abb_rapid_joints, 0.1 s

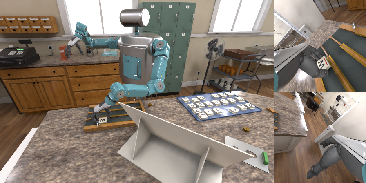R joints 68 73 -30 125 76 -97 42, 421 -342 314, 0 0 -100, 100 0 0, 96, tips 15 -12 123, 21 106 124, 4 106 125. L joints 45 19 -23 76 44 -73 -23, 592 179 36, 0 0 -100, -76 64 0, 44, tips 14 -17 124, 21 -76 126, 4 -76 126. Torso joints 367. Base. Camera 908 709 542, -68 -56 -48, -63 77 -1
T_ROB_R: MoveAbsJ [68.5,72.8,-30.2,125.0,76.0,-96.7,42.5], vmax, fine, tool0;
T_ROB_R: g_MoveTo 96.0;
T_ROB_R: Set_thumb [15.0,-12.0,123.1];
T_ROB_R: Set_index [21.2,105.6,124.3];
T_ROB_R: Set_middle [4.1,106.3,125.3];
T_ROB_L: MoveAbsJ [44.7,18.5,-23.4,75.7,44.2,-72.8,-22.8], vmax, fine, tool0;
T_ROB_L: g_MoveTo 44.1;
T_ROB_L: Set_thumb [14.0,-17.0,124.5];
T_ROB_L: Set_index [21.4,-75.9,125.6];
T_ROB_L: Set_middle [4.2,-76.2,125.5];
Set_torso [367.3];
Set_base [0.0,0.0,0.0];

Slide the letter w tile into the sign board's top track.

T_ROB_L: MoveAbsJ [44.0,19.2,-23.1,77.0,44.5,-73.5,-22.5], vmax, fine, tool0;
T_ROB_L: g_MoveTo 51.1;
T_ROB_L: Set_thumb [14.0,-13.3,124.4];
T_ROB_L: Set_index [21.4,-79.6,125.6];
T_ROB_L: Set_middle [4.3,-79.9,125.5];
Set_base [0.1,0.1,0.0];
